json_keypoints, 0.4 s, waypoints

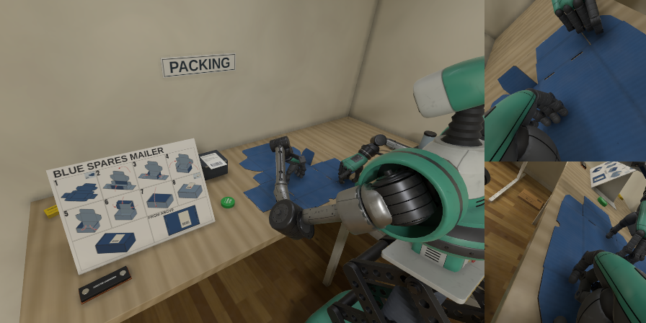R 387 -165 802, 2 9 -100, 19 98 10, 29, tips 16 16 107, 16 77 107, 6 44 74, -10 41 66, -21 39 60. L 524 29 817, 2 0 -100, -8 100 0, 69, tips 15 -6 124, 21 -91 125, 5 -88 124, -12 -91 122, -28 -92 108. Base. Camera -102 737 1456, 70 -48 -52, -55 -83 3
{"right": {"points": [384.2, -175.9, 921.5, 382.4, -188.8, 799.7, 391.6, -140.6, 804.4], "thumb": [15.5, 16.1, 106.8], "index": [16.1, 77.1, 107.4], "middle": [5.9, 43.7, 74.5], "ring": [-9.6, 40.7, 66.4], "little": [-21.0, 38.9, 59.7]}, "left": {"points": [522.2, 28.0, 936.7, 520.8, 72.8, 816.8, 527.6, -15.8, 816.6], "thumb": [15.4, -5.6, 124.4], "index": [21.2, -91.0, 124.9], "middle": [4.5, -87.8, 124.4], "ring": [-12.4, -91.2, 121.6], "little": [-27.9, -92.4, 108.1]}, "base": [0.0, 0.0, 0.000]}

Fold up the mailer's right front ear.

{"right": {"points": [386.3, -190.9, 929.1, 384.4, -203.5, 807.2, 393.7, -154.8, 812.2], "thumb": [16.3, 16.7, 106.9], "index": [15.5, 77.2, 107.7], "middle": [6.0, 43.7, 74.7], "ring": [-9.6, 39.8, 66.3], "little": [-21.1, 38.1, 60.1]}, "left": {"points": [523.4, 30.4, 917.0, 520.3, 77.6, 797.8, 527.4, -13.1, 796.3], "thumb": [15.4, -3.9, 124.6], "index": [21.2, -89.4, 126.0], "middle": [4.5, -89.4, 124.7], "ring": [-12.4, -91.7, 121.6], "little": [-28.0, -92.3, 107.8]}, "base": [-0.1, 0.2, 0.000]}
